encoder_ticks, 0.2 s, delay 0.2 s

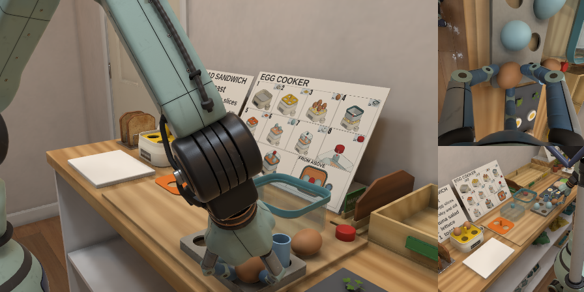R joints 64 28 112 52 52 -82, 300 -344 53, 46 27 -85, 85 -41 33, 40, tips 0 -31 145, 24 13 146, -22 12 146. Torso joints 280. Base. Camera -43 -716 395, 58 76 -30, 80 -60 0
2774,2370,3328,2640,2644,1118,40,0,-31,145,24,13,146,-22,12,146,280,0,0,2048

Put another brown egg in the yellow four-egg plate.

2758,2354,3325,2600,2628,1169,25,0,-28,144,14,8,142,-12,8,142,280,0,0,2048
